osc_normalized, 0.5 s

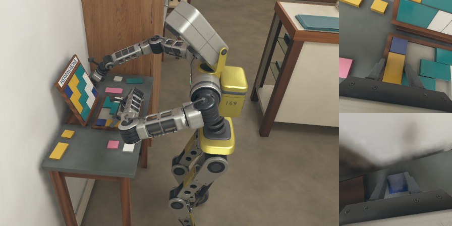R 685 -330 27, 61 -4 -79, -6 -100 0, 47. L 475 -15 35, 56 0 -83, 1 -100 0, 56. Base. Camera 167 1082 1017, 2 -77 -63, -100 -7 6

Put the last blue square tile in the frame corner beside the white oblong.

[-0.355, 0.143, 0.164, -0.003, -0.001, 0.028, 0.24, 0.218, 0.261, 0.097, 0.003, -0.040, -0.050, -0.01, 0.000, 0.000, 0.000]
